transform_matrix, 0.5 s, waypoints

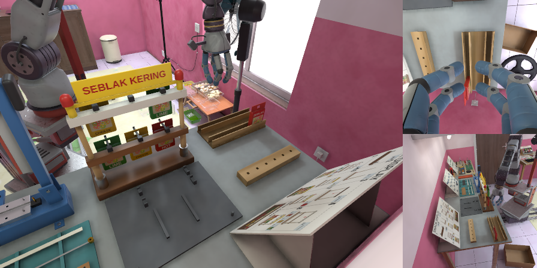R 873 213 247, 15 -5 -99, -82 55 -15, 15, tips 18 -16 146, 18 16 147, -18 16 147, -18 -16 147. Base. Camera 1113 -426 572, -32 70 -64, 90 43 1
matrix: -0.549 -0.822 0.148 0.873 -0.835 0.549 -0.048 0.213 -0.042 -0.151 -0.988 0.247; gripper: 0.015; thumb: 0.018 -0.016 0.146; index: 0.018 0.016 0.147; middle: -0.018 0.016 0.147; ring: -0.018 -0.016 0.147
base: 0.000 0.000 0.000

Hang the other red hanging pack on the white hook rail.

matrix: -0.550 -0.833 0.056 0.998 -0.832 0.553 0.055 0.328 -0.077 -0.016 -0.997 0.148; gripper: 0.016; middle: -0.018 0.017 0.147; ring: -0.018 -0.017 0.147
